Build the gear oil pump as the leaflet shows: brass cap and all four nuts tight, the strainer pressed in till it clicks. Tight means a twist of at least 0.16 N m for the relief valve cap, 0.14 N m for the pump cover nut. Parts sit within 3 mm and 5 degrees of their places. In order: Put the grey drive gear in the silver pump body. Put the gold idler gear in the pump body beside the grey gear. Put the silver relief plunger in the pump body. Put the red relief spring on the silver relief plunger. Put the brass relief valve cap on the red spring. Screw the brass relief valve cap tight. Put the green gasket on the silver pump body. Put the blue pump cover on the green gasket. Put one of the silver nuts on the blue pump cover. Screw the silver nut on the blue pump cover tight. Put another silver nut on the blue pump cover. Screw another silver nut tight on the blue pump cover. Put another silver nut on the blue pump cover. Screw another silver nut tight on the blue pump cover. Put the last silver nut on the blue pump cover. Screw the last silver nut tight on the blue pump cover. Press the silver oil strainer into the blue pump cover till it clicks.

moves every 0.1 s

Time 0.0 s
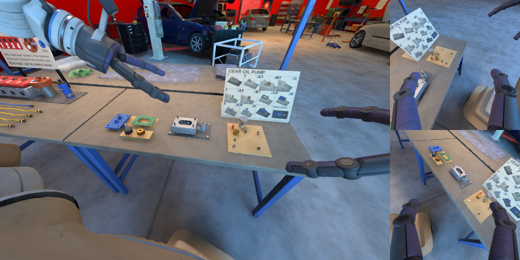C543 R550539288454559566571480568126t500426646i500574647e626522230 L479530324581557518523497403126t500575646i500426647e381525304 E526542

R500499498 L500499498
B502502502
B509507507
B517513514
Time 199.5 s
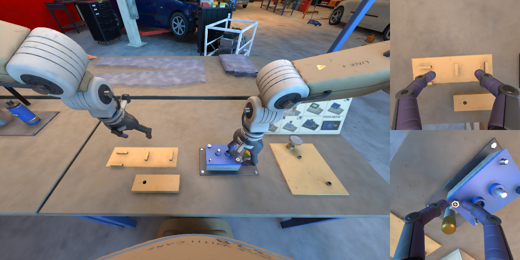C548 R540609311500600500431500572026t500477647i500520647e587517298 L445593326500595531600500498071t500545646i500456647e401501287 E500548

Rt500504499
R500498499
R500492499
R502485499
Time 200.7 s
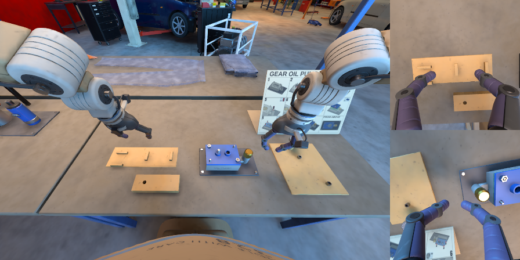C548 R572598316499600500402499517021t500481646i500519647e608508283 L445593326500595531600500498071t500545646i500456647e401501287 E500548

R554499508500469499500
R553499507500469499500
R553499507500469499500
R553499507501469499500
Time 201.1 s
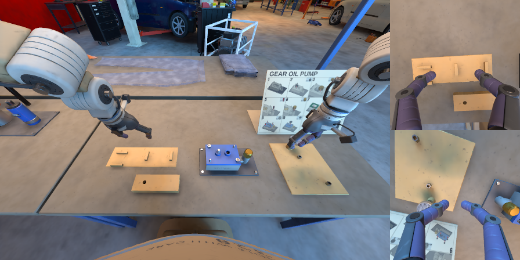C548 R593598319499600499403499476021t500481646i500519647e619510275 L445593326500595531600500498071t500545646i500456647e401501287 E500548

R548501507501472499500
R544505507501474498500
R530515505501481498500
R518526503500489499500e505522506
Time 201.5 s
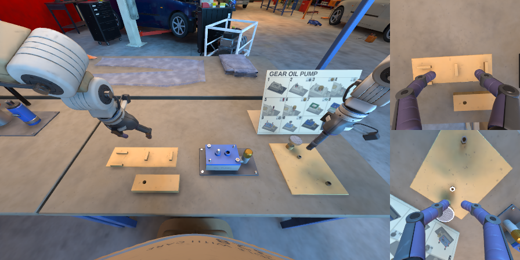C548 R612603322499600500419499441021t500481646i500519647e623513272 L445593326500595531600500498071t500545646i500456647e401501287 E500548

R508532501500495499500e505529508
R502533499e503526507
R499525499e501520506
R498515499e501515504
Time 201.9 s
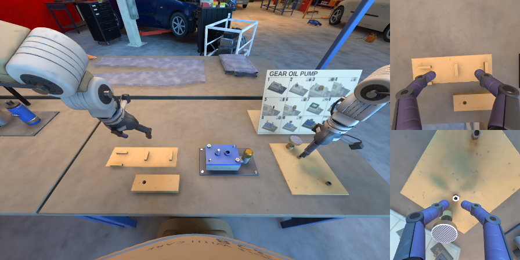C548 R614617323500600499421499439021t500481646i500519647e625524274 L445593326500595531600500498071t500545646i500456647e400501287 E500548

R498507499
hold
hold
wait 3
R498498499
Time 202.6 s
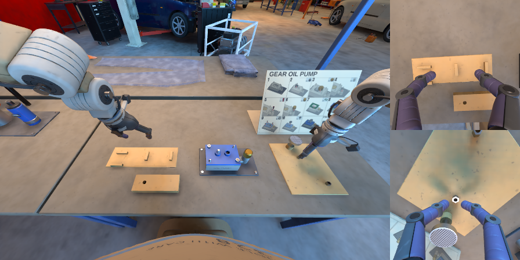C548 R614618323500600500421500439021t500481646i500519647e626526275 L445593326500595531600501498071t500545646i500456647e401501287 E500548

hold
hold
hold
R499501499
R499504499
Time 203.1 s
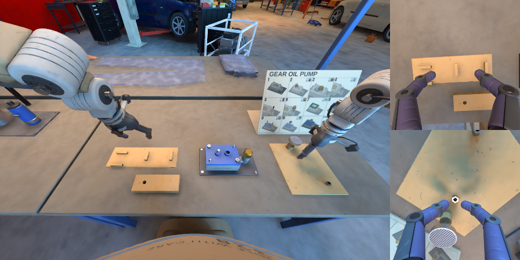C548 R613618323500600500421500439021t500481646i500519647e626527275 L445593326500595531600501498071t500545646i500456647e401501287 E500548

R499508498
R499510498
R499508498
R499505499
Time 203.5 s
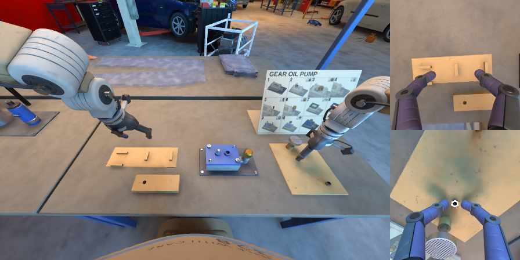C548 R613623323500600500421500439021t500481646i500519647e625529276 L445593326500595531600501498071t500545646i500456647e401501287 E500548

hold
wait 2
Rt500505500i500494500
hold
Rt500505500i500494500
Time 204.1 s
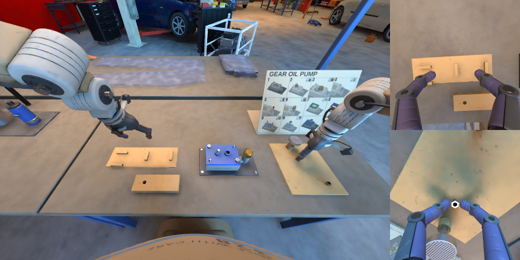C548 R613624323500600500421500439014t500485646i500515647e625529276 L445593326500595531600500498071t500545646i500456647e401501287 E500548

Rt500505500i500494500
Rt500505500i500497500
Rt500504498i500493497
Rt500507496i500487494
Rt500510494i500482491
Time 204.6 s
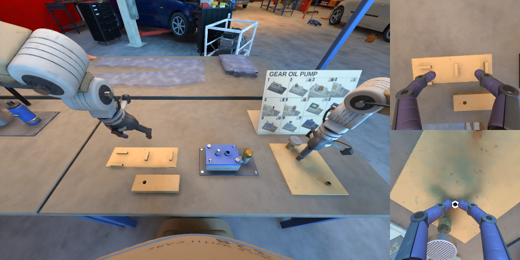C548 R613623323500600500421500439009t500487646i500513647e625529276 L445593326500595531600501498071t500545646i500456647e401501287 E500548

hold
Rt500511496
Ri500484493
hold
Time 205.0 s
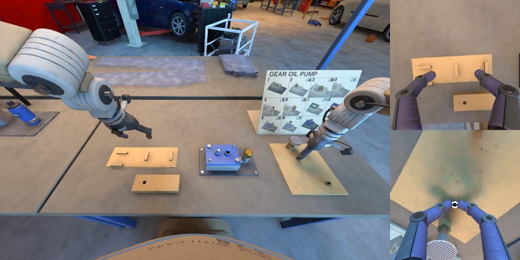C548 R613624323500600500421500439008t500487646i500512646e625529276 L445593326500595531600501498071t500545646i500456647e401501287 E500548

R499496499
R498492499500499500500
R497482499500497500500
R496469498500495500500
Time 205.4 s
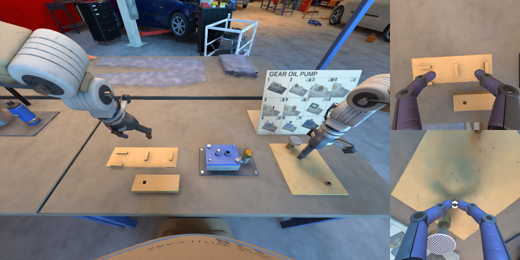C548 R613621323500600500421500438008t500487646i500512646e625527275 L445593326500595531600501498071t500545646i500456647e401501287 E500548

R493459499500492500500
R490453499500489499500
R485456500500482499500
R480468500499473500500e486475505
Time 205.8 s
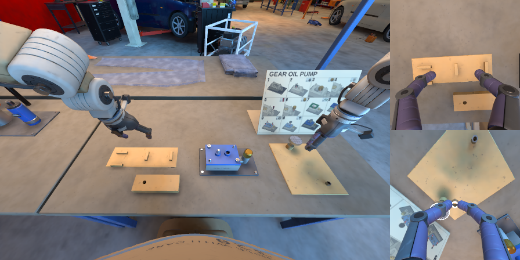C548 R609602323500600501434501425008t500487646i500512646e625519273 L445593326500595531600501498071t500545646i500456647e401501287 E500548

R473480501499465500500e483476508
R468490501499458500500e482482511
R465496501500454500500e483491514
R465498500500452500500e482493514
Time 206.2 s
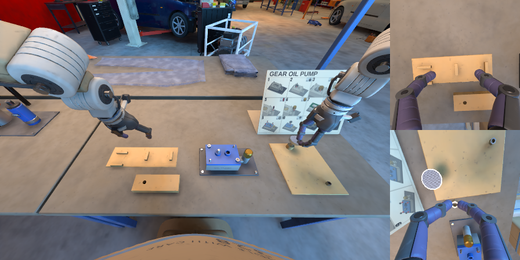C548 R596597324500600500489500401008t500487646i500512646e618511277 L445593326500595531600501498071t500545646i500456647e401501287 E500548

R464499500500452500500e482495515
R464499501500452500500
R464499501500452500500
R464499501500452500500
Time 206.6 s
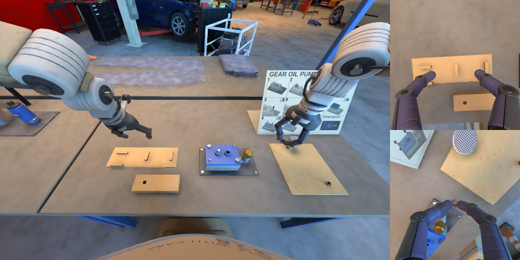C548 R582597325501600500552500414008t500487646i500512646e610508283 L445594326500595531600501498071t500545646i500456647e401501287 E500548

R465498501500453501500
R466498500500453501500
R466498501500453500500
R465499501500453500500e469492511
